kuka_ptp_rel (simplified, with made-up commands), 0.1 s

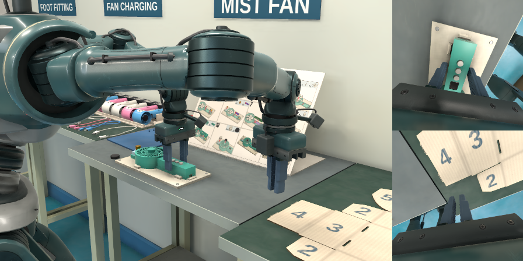R joints 106 64 -118 104 -86 76 -144, 439 -339 99, 0 0 -100, 3 -100 0, 10. L joints 91 20 -110 104 -94 70 10, 394 37 35, 0 0 -100, -97 -26 0, 45. Torso joints 371. Base. Camera -109 -980 452, 47 84 -27, 87 -49 0

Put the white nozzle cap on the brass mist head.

R: PTP_REL {A1 -0.05, A2 0.00, A3 0.02, A4 -0.01, A5 -0.03, A6 -0.03, A7 0.00}
L: PTP_REL {A1 0.75, A2 0.03, A3 0.00, A4 0.26, A5 0.70, A6 0.09, A7 -0.01}
